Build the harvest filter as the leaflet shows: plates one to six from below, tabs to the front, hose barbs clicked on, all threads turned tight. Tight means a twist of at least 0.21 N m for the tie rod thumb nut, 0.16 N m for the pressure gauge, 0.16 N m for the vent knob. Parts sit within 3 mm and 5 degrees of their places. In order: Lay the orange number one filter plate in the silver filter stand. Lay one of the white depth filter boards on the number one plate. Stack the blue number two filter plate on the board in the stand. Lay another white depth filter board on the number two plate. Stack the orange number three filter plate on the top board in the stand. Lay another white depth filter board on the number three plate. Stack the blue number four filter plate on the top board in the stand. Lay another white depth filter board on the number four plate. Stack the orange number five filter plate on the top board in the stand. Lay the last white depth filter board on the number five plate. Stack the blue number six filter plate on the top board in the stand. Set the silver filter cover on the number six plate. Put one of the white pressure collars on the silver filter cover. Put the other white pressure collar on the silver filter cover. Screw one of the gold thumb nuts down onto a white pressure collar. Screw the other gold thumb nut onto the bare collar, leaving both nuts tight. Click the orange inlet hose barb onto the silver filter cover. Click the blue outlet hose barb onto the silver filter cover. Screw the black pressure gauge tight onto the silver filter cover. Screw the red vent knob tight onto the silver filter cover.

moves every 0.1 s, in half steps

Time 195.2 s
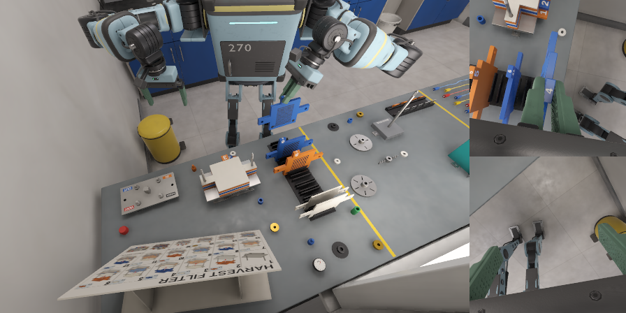C555 R436624396500600500400500504110e378584445 L532618390454586478466506594009e627600417

L463466488467500487500
L463488488465500487500
L463500488465500487500
L465502487465500487500
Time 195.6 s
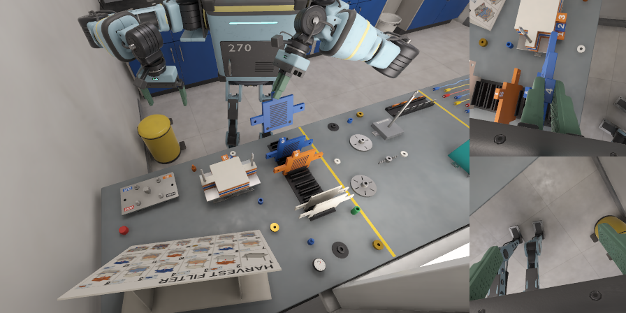C555 R436624396500600500400500504110e378584445 L524613387462581456468533589009e617596409

L465502487465500487500
L465502487465500487500
L465504485465500487500
L467506485465500487500e451488480
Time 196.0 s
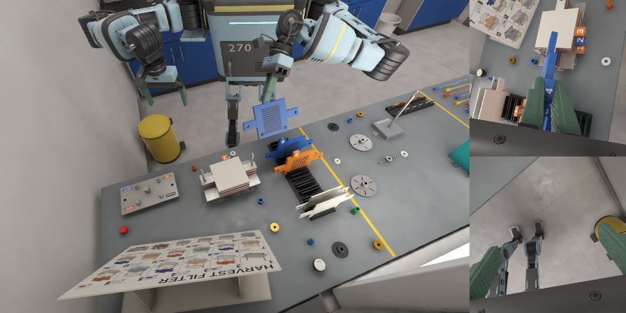C555 R436624396500600500400500504110e378584445 L516614384469570435472558576009e607594404

L467508483465500485500
L465510481465500485500
L459514478465500487500
L455520472465500487500
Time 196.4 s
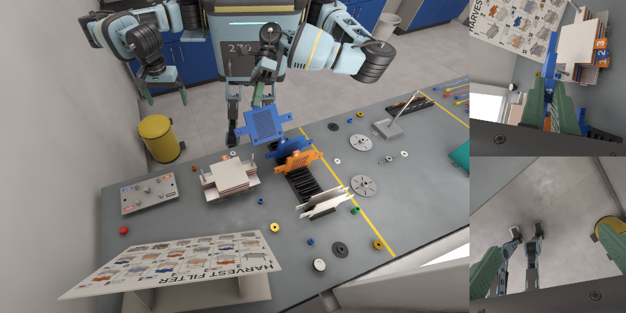C555 R436624396500600500400500504110e378584445 L508617380476553419479579558009e595593400

L450528466465500487500
L444532462465500487500
L438538457465500487500e426512493
L432544453465502487500e422514497
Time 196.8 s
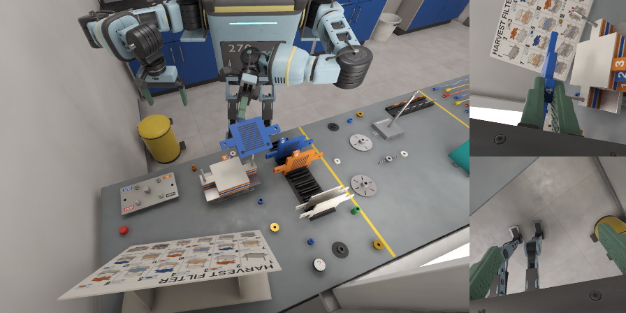C555 R436624396500600500400500504110e378584445 L496624372480532407487593535009e580596398

L432546449467502487500
L436544449469500487500
L446538458474500489500
L459528468480500493500
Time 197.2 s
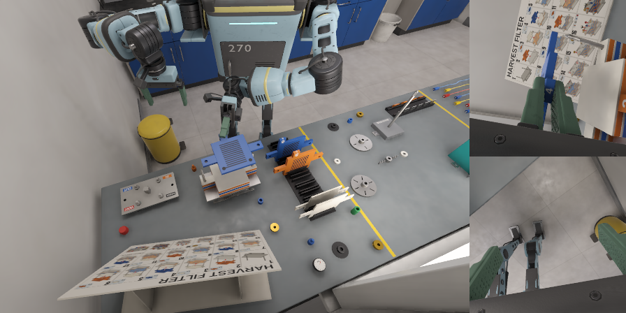C555 R436624396500600500400500504110e378584445 L482633361481511402496599512009e564602400

L477516481490500496500
hold
hold
hold
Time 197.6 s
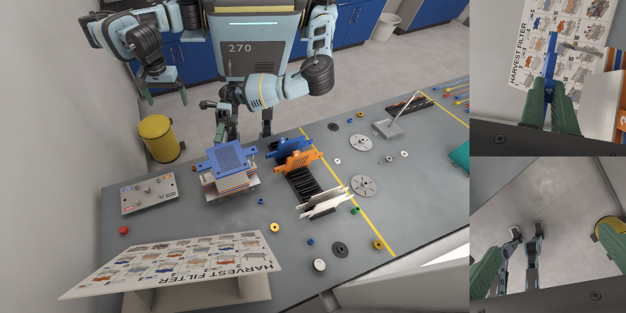C555 R436624396500600500400500504110e378584445 L479635359482507402497600507009e560604401

L500506500500500498500
L498512500
L498516500
L500518500e494504502
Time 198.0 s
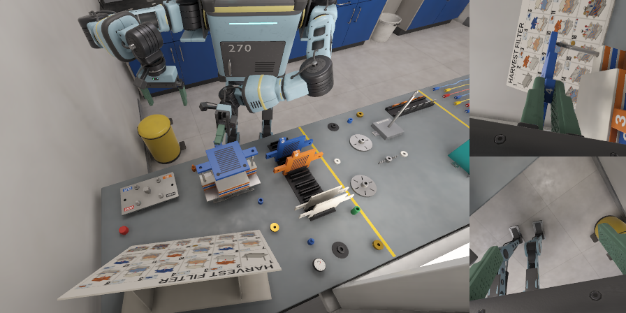C555 R436624396500600500400500504110e378584445 L478637359482507402498600507009e560605401

L502522500
L500528500
L500544502
L502552500
